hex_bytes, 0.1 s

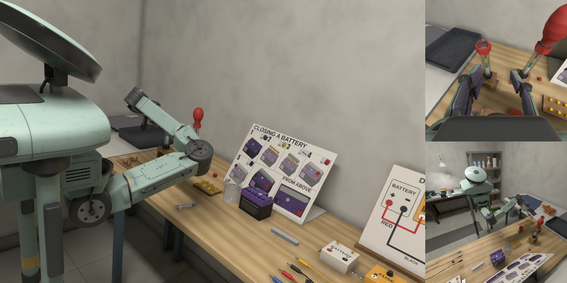R -165 418 1395, 37 56 74, 90 -2 -44, 57. Base. Camera 647, 4 32 95, 99 -13 0

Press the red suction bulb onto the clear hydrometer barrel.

6EB87D7F08407717D474A800800800
